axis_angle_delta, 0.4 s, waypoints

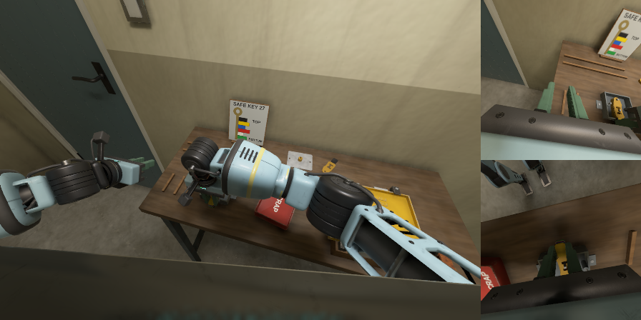R 412 119 880, -1 -1 -100, 19 98 -1, 19. L 473 323 978, 78 -15 -60, -19 -98 -1, 26. Base. Camera 117 6 1421, 66 5 -75, 7 -100 0

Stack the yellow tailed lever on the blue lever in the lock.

right position: 0.0 0.0 0.0; rotation: 1.00 0.07 0.00 0.5; gripper: 3.4
left position: 0.0 0.0 0.0
